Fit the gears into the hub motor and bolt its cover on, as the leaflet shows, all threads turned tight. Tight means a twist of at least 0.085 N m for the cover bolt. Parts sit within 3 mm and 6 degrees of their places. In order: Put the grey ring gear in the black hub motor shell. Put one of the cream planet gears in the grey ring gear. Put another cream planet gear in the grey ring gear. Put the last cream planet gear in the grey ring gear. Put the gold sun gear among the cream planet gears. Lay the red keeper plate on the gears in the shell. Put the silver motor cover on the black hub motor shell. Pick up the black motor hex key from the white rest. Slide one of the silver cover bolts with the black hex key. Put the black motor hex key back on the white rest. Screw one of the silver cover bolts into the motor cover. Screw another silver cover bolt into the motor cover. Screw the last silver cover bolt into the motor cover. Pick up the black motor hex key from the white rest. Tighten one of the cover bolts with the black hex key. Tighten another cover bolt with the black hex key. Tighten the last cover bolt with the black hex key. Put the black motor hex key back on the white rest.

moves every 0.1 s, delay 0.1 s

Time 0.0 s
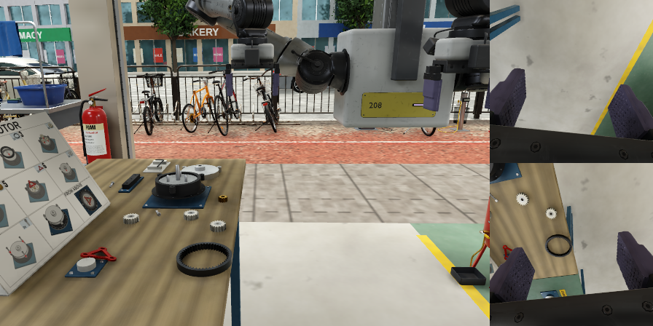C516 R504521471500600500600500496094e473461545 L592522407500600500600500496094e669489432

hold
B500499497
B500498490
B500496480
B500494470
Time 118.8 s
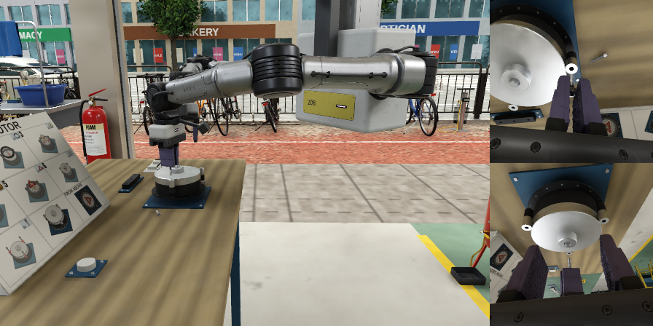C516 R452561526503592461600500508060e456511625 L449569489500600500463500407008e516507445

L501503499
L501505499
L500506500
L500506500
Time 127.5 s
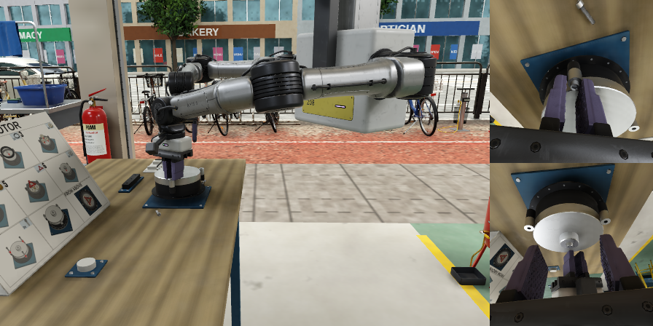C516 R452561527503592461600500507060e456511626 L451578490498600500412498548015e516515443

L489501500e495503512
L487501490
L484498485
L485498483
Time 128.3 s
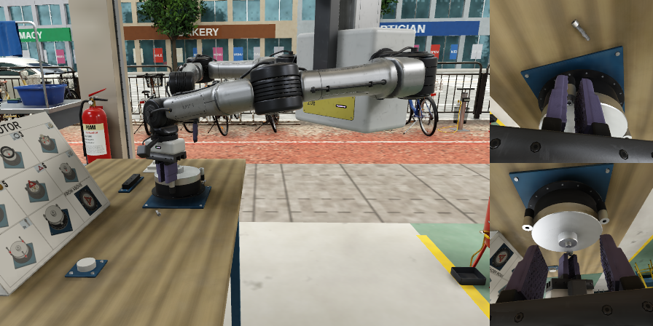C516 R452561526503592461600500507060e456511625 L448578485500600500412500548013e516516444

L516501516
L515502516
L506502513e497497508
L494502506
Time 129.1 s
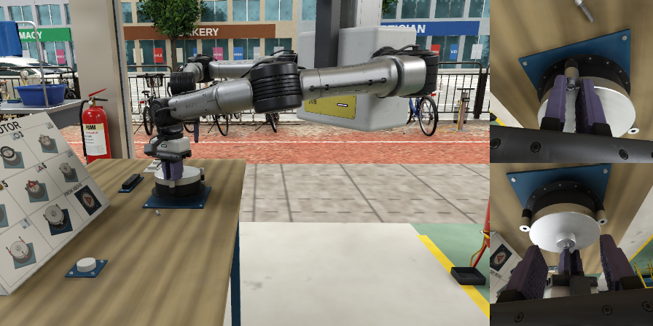C516 R453561526503592461600500508060e456510625 L449579491501600500412501548014e515515447

L492498489
L500498495
L502498499
hold
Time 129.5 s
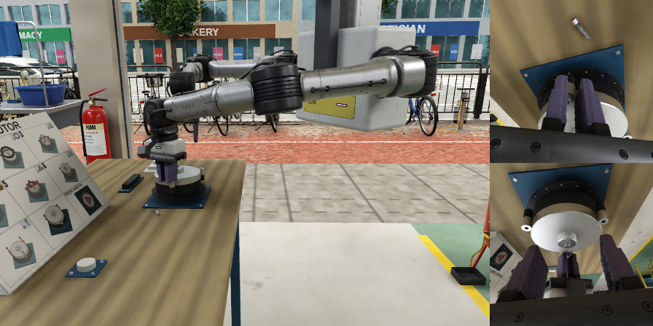C516 R452561526503592461600500507060e456510625 L447579486501600500413500548013e516516445

hold
hold
hold
hold
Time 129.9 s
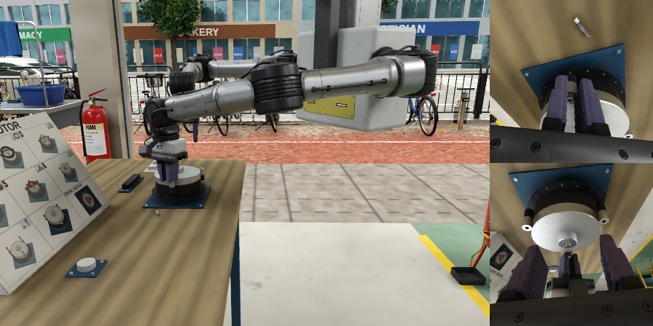C516 R452561526503592461600500507060e456510625 L448579486500600500412500548013e516516444

R504508506504503500480 L503488498500500500540
R509517514508506500500 L508477495500500500540
R515527522513509500500e500502502 L522476484500500500540e514479471
R521535529518512500500e499509499 L537482474500500500540e524478457
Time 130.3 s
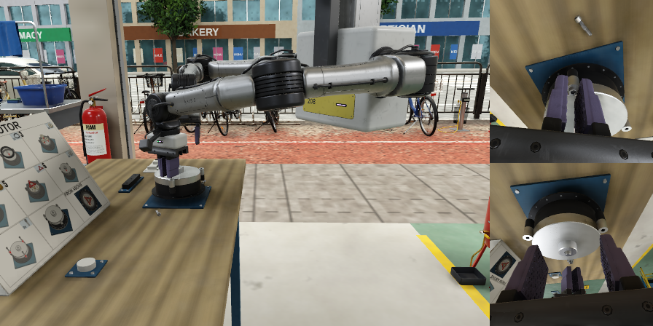C516 R454565529501594467600500503060e456511626 L449574485500600500412500548014e517513442

R523538530519512499500e498512496 L547486467500500500537
R521536529518512498500 L550488465
R515525522513509498500 L549489466
R509515514509505499500 L548490467
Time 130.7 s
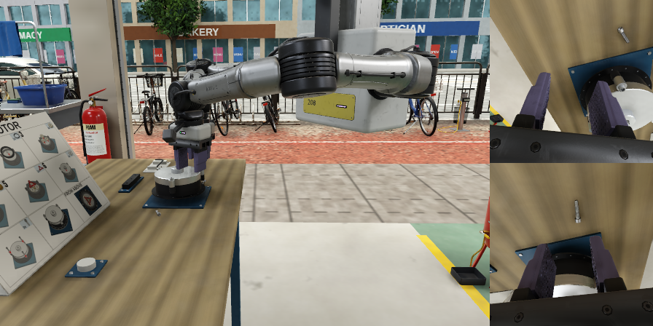C516 R463580542499600492599500485040e456515625 L468567472499600500413499548050e530505422

R504507506 L549490466
L548491466e545491466
L543491470e543490472
L535493476
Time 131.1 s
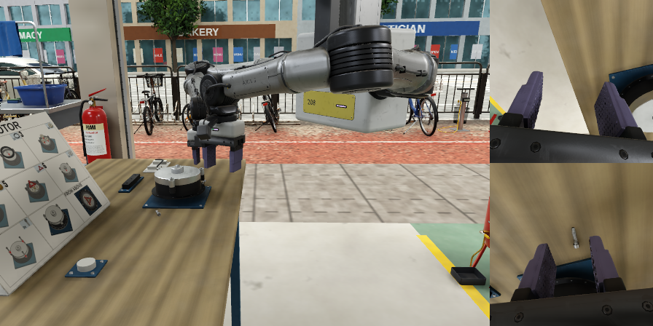C516 R465584545500600500598500481040e455516624 L488562458499600500413499548060e549501405

L524496484
R500500500500501500500 L513498491
R500500501 L505499496
hold
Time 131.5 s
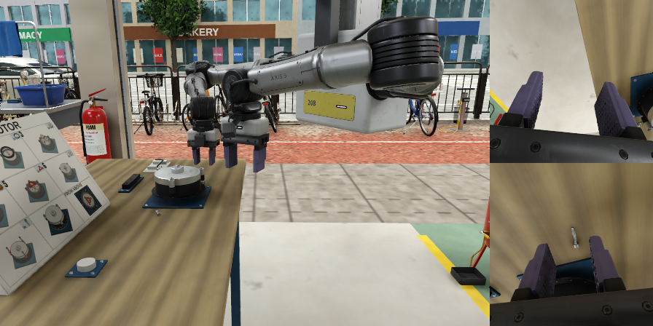C516 R465584545500600500598500480040e456517624 L499560451499600500413499548060e561500398

hold
hold
R500512498500500500484
R500524497
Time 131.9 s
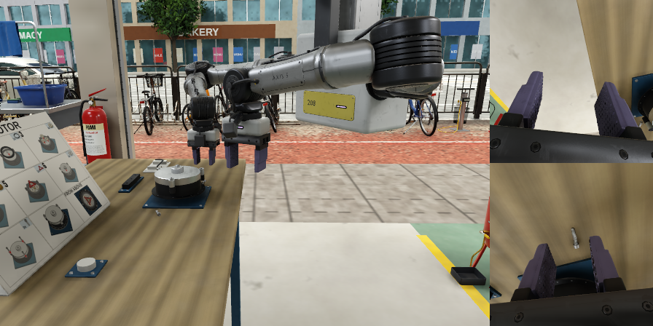C516 R465584546500600500598500480040e456517624 L500560450500600500413500548060e561499398

R501527496500501500500 L500500500
R501524497
R500520499
R500516500
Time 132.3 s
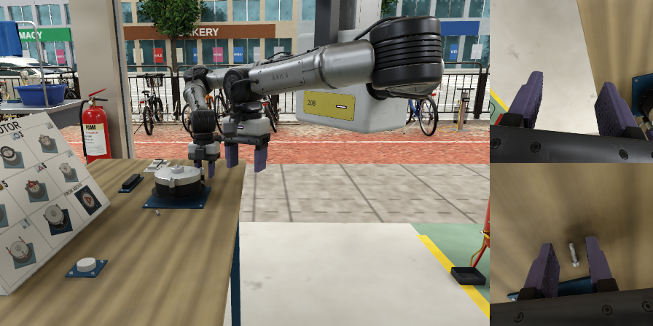C516 R466596544500600500598500479028e454522621 L500560450500600500413500548060e561499398

R500509500
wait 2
R500499500500500500476
hold
R500500500
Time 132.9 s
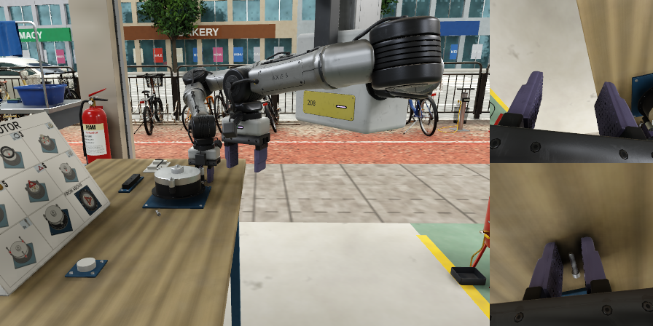C516 R466599544500600500598500479024e454524620 L500560450500600500413500549060e561499398

hold
hold
hold
hold
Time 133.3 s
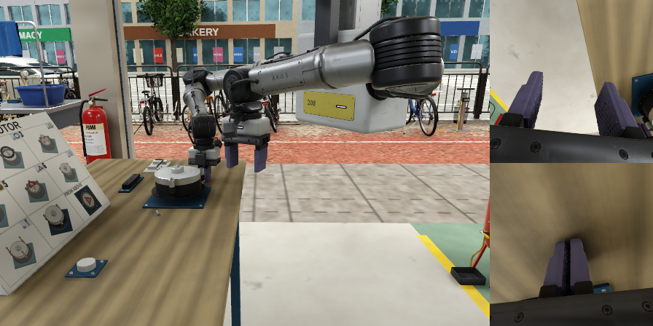C516 R466599544500600500598500479004e454524620 L500560450500600500413500549060e561499398

hold
R499488498499500500500e499490501 L496498504501495498464
R498475495497499500500e500485503 L491496509501490496500
R493465484490495502500 L482493518503482493500
R488460471482490503500 L476491526505475491500
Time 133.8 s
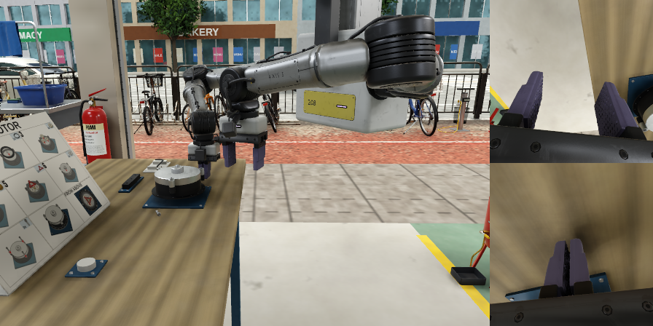C516 R466595543500600499598500479003e454520620 L499559451502600501410501544060e558499400

R486461460475487503500 L471488531507470490500
R484464455471486502500 L469487533508468490500e466499525
R484466453469486500500 L468487533509467490500e472498523
R485466453469485499500 L466486534511466492500
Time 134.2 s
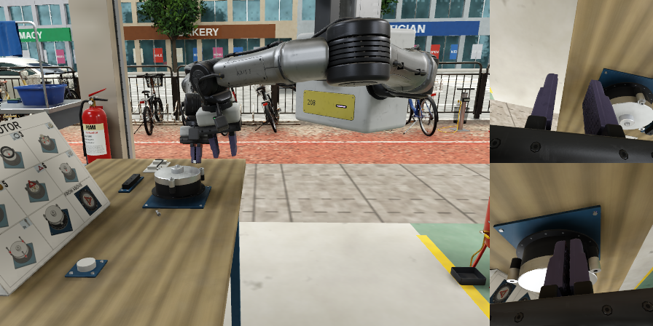C516 R460577527499594465600500497003e455517623 L486554465514598514401514501027e544499409

R487469457472486498500 L466486534512466494500
R489473464476489497500 L466487534513467495500
R492481475482492497500 L465487534514467497500e486504514
R495489486489495498500 L465488534513467499500e488501513
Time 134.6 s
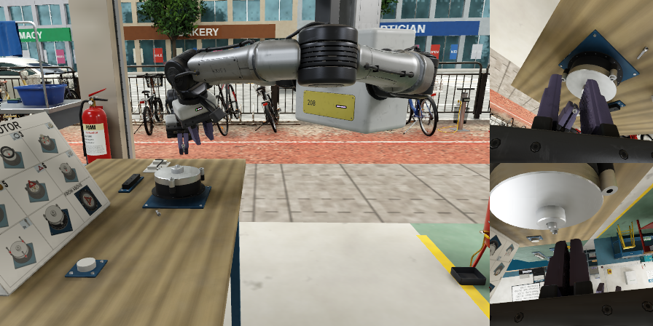C516 R455565511511575434599500516003e454518621 L473549478513593535411526462024e534501418

R498496494 L468494533512471500500e488503513
R499499498 L472502531510476501500
L481510525506485502500
L490514518503493502500
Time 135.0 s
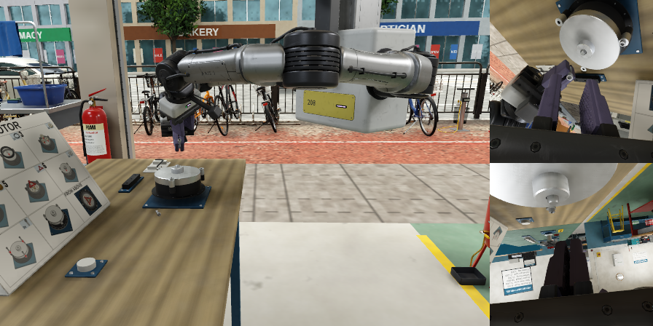C516 R453561505517565426598500522003e454519620 L457546494492583555440540431024e529502424

L497511509
hold
hold
hold
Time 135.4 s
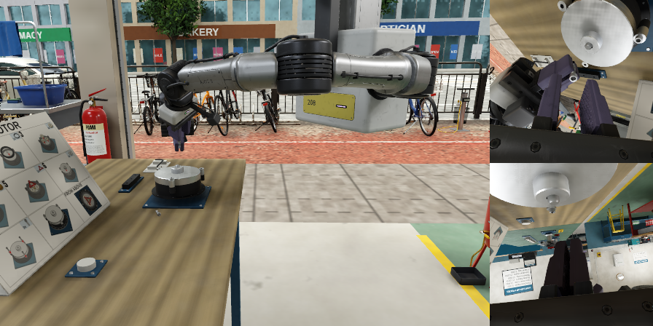C516 R453561505517565426598500522003e454519620 L454550499487582556444541428024e527505426

hold
L498507504500500500497
L497513507500500500497
L497514508
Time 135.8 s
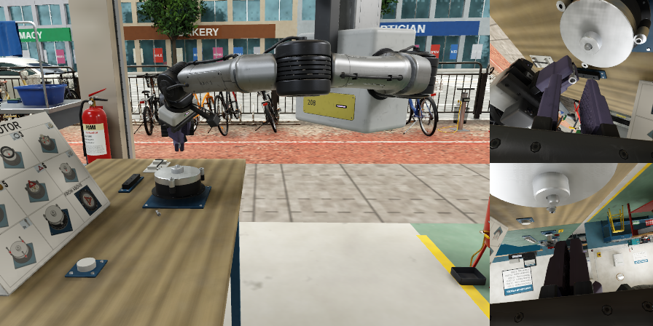C516 R453561505517565426598500522003e454519620 L454551500487582556444541428024e526505426

L498511506
L499506504
L500502502
hold
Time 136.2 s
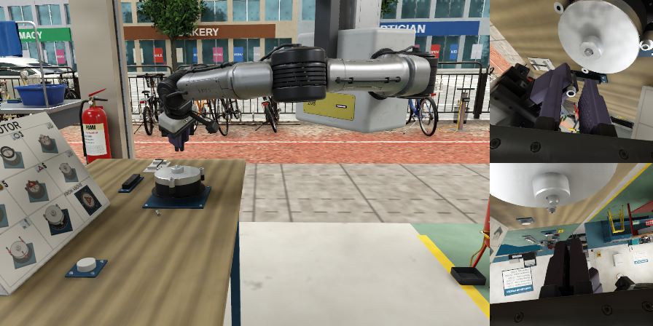C516 R453561505517565426598500522003e454519620 L453555502487582556444541428021e525508428

L501500500500500500479
hold
hold
hold
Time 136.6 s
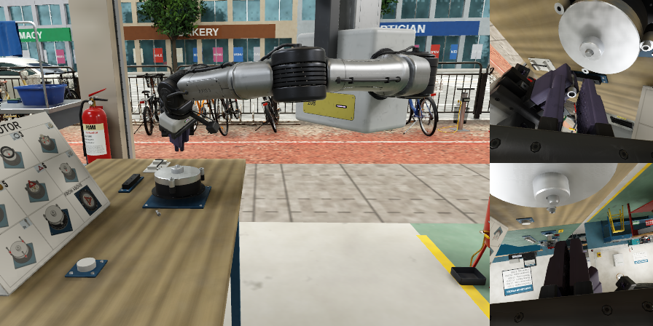C516 R453561505517565426598500522003e454519620 L453555502487582556444541428012e525508428

hold
L500500500
hold
hold
R500500500500500500517
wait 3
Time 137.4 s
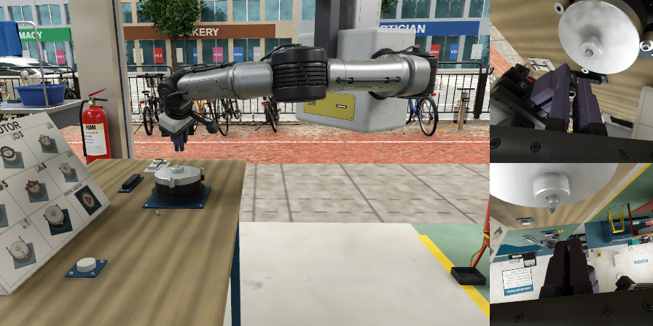C516 R453561505517565426598500522005e454519620 L453555502487582556444541428009e525508428

hold
hold
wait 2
R498494510
R496487521501498500540
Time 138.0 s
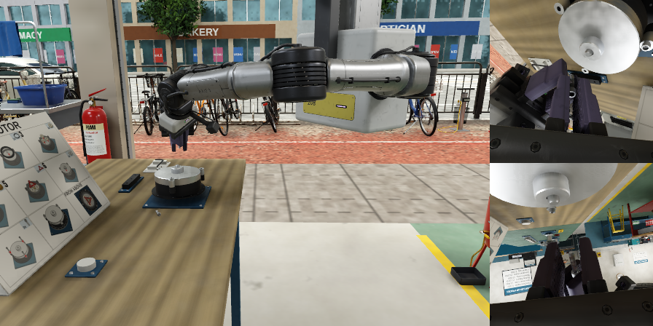C516 R453561505517565426598500522020e454519620 L453555502487582556444541428009e525508428

R494485536505494501500
R493488547510490503500 L500501501500499499500
R494497554515484506500e514487524 L501502502498496499500e499490502
R494507557519479508500 L503504504495491499500
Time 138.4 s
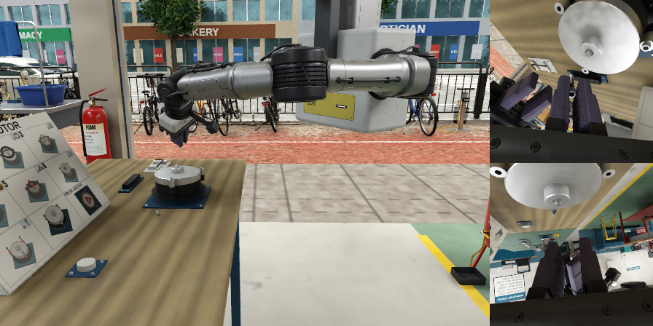C516 R450555520521570432596500530020e459516630 L453555502487582556444541428009e525508428

R494512553519478509500 L505506507490483497500
R495514547518480510500 L508509509487477494500
R496511535513485508500 L511511512485473492500
R497507522508490505500 L512512513485471490500
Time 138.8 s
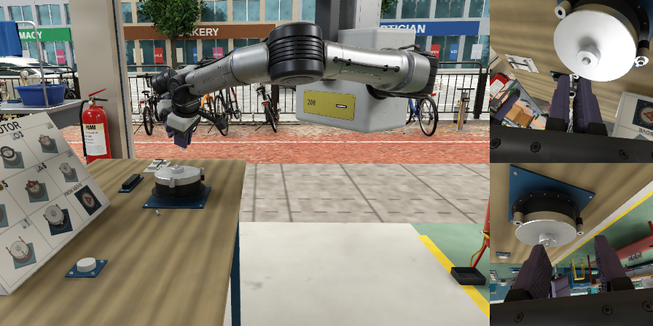C516 R448558540527586457584501554050e464513637 L455558505481588544460534415009e523497433

R498504510504495503500 L513511513486470489500e488468542
R500501503 L513511512488470487500e489476543
L514511513489471486500
R500500500 L514510513491472486500
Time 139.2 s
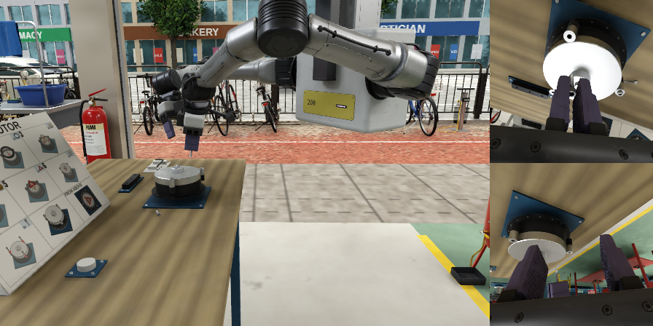C516 R447561548525592470577500564060e465513638 L461563511484598513511515402009e518483450

L511511511494478489500e491509520
L507511507497485492500e493516508
L504508503499493496500e496512502
Le499503500
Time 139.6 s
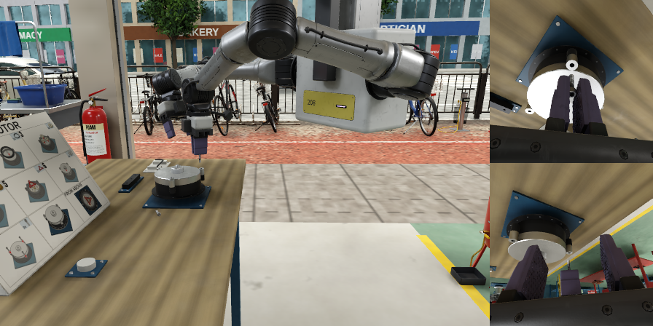C516 R447561548525592470577500564060e465513638 L466568515499600500544501410009e514486460

L500500500500500500500
L500500500
hold
hold
L500501500
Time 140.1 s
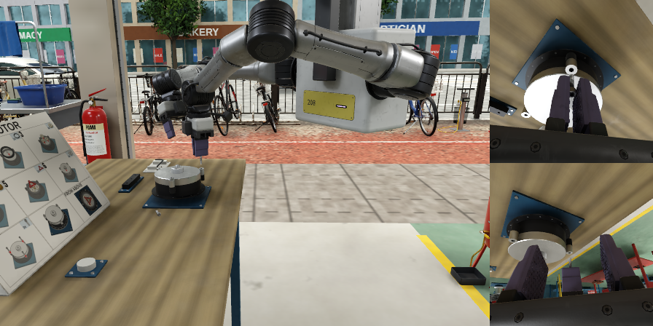C516 R447561548525592470577500564060e465513638 L466569516500600500545500411009e514487460

L500503500
L500505501
L500506501
L500506500
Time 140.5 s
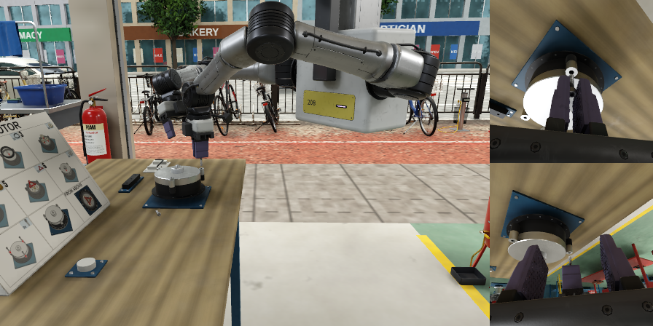C516 R447561548525592470577500564060e465513638 L466571516500600500545500411009e514488460

L500505499
L500504500
L500503500
L500503500
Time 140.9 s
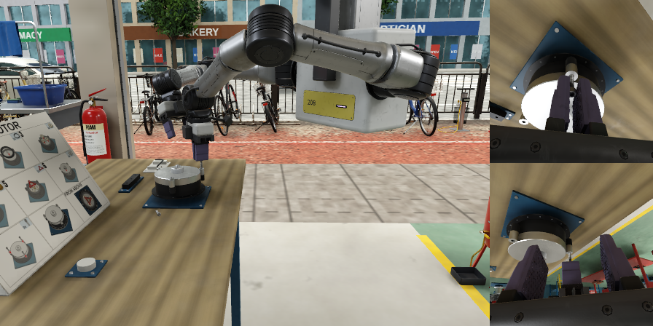C516 R447561548525592470577500564060e465513638 L466573516500600500545500411009e513489460

L500503500
L500505500e499508497
L500506500e498512496
L500505500e499508497
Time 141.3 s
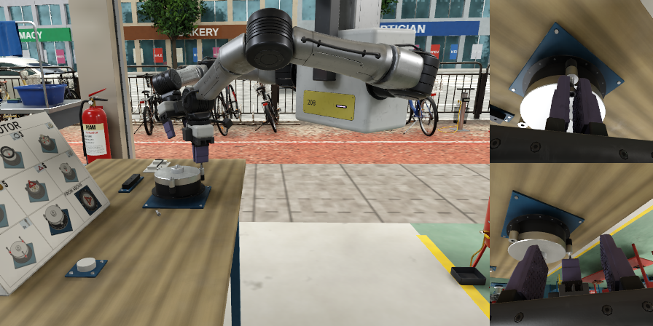C516 R447561548525592470577500564060e465513638 L466574516500600500545500411009e513491460

L500505500e499507498
L500506500e499508498
L500506500
L500505500
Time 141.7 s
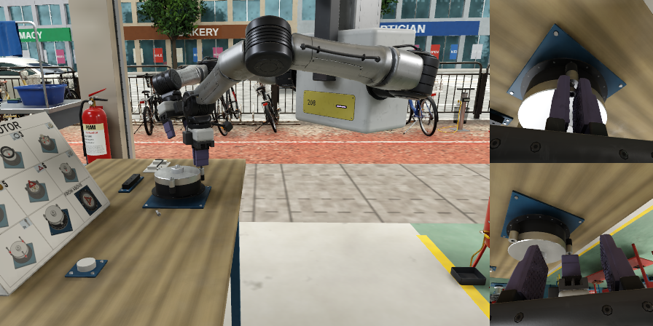C516 R447561548525592470577500564060e465513638 L466577516500600500545500411009e512494459

L500506500
L500505500
L500500500
hold
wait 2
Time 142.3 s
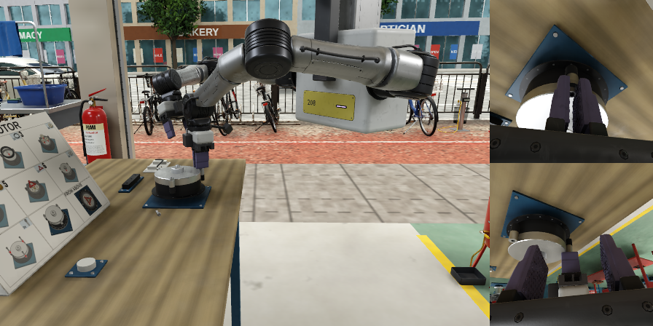C516 R447561548525592470577500564060e465513638 L466578516500600500545500411009e512496459

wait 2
L500500500500523500500
L500500500500547500500e500508495
L500500500500556500500
L500500500500556500500e500508496
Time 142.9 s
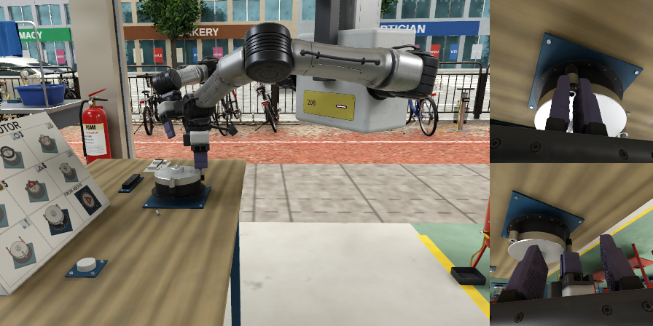C516 R447561548525592470577500564060e465513638 L466578516500600500502500400009e512498457

L500500500500556500500
L500500500500556500500
L500500500500556500500e500507497
L500500500500553500510
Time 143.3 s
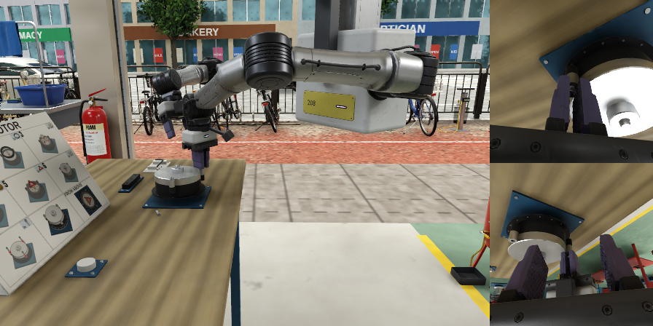C516 R447561548525592470577500564060e465513638 L466578516500600500427500432009e512502455

L500500500500533500504
L500500500500512500500
hold
hold
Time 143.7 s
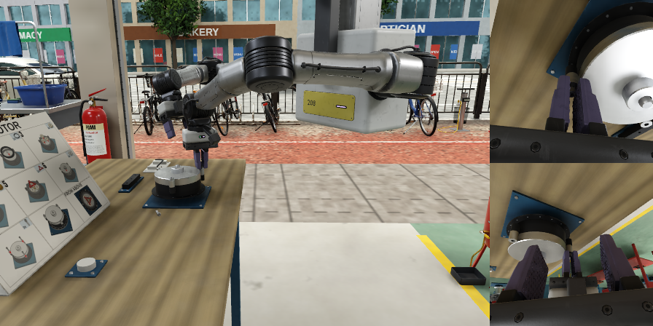C516 R447561548525592470577500564060e465513638 L466578516500600500406500467010e512504455

hold
hold
hold
L505501501
L508501504
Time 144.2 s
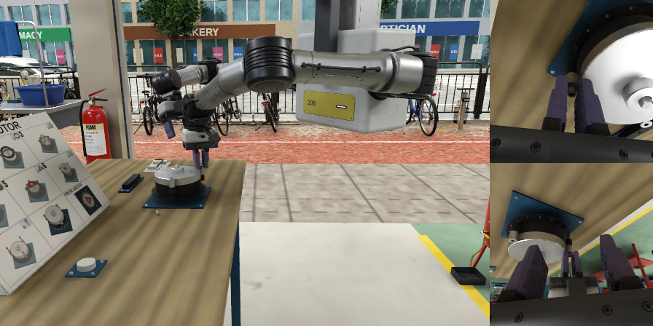C516 R447561548525592470577500564060e465513638 L466578516500600500406500466013e512504455

L505501510
L501501516e495499516
L495501514e496501514
L491501505
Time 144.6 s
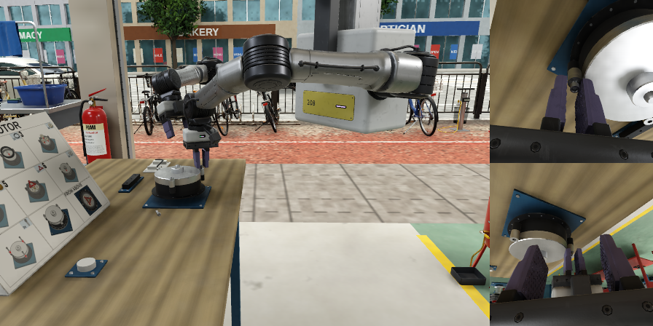C516 R447561548525592470577500564060e464513638 L466578519499600499406499466014e512503457

L494501491
L499500482
L501499476
L502499477
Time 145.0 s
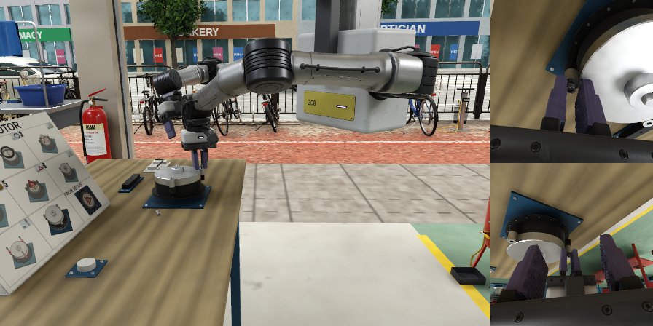C516 R448561549525592470577500564060e465513638 L465579517501600501406501467014e512504456

L506499486
L510499497
L507499510
L501500518e495499515
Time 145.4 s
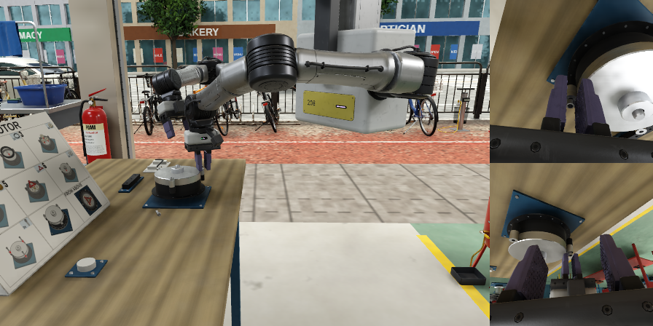C516 R447561548525592470577500564060e465513638 L468579512500600500406500466014e514503451

L500501524e494500519
L499501523
L495501514
L491501503
